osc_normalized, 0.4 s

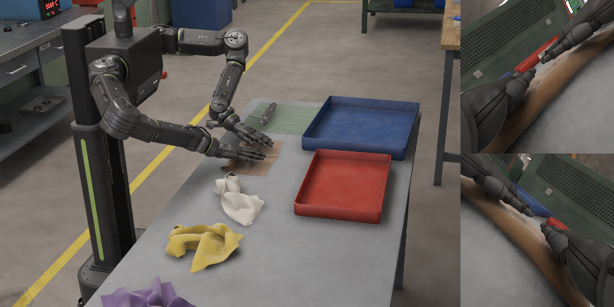R 509 -162 804, 30 22 -93, 90 26 35, 23, tips 43 89 62, 22 120 81, 3 129 85, -15 123 80, -34 103 72. L 510 -53 804, 30 -23 -93, -90 27 -35, 25, tips 47 -87 62, 23 -120 82, 3 -129 86, -15 -122 82, -34 -103 72. Base. Camera 1103 -1980 1757, -30 86 -43, 95 30 -5

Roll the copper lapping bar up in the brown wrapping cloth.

[-0.247, 0.004, 0.032, 0.000, 0.000, 0.000, 0.39, 0.017, -0.005, -0.001, 0.000, 0.000, 0.000, 0.000, 0.000, 0.000, 0.000, 0.000, 0.000, 0.000, 0.000, 0.000, -0.247, 0.001, 0.035, 0.000, 0.000, 0.000, 0.39, 0.000, 0.000, 0.000, 0.000, 0.000, 0.000, 0.000, 0.000, 0.000, 0.000, 0.000, 0.000, 0.000, 0.000, 0.000, 0.000, 0.000, 0.000]
